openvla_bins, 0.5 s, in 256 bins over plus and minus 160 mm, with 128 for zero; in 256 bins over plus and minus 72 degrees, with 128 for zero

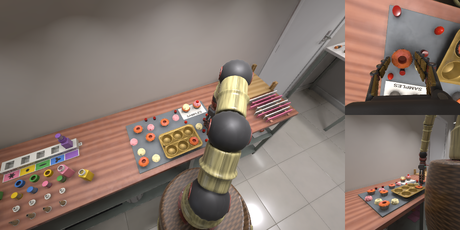R 286 57 1186, 0 60 80, -79 49 -37, 77. Camera 1045, 0 -59 -81

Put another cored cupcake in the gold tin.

128 129 129 128 128 128 119
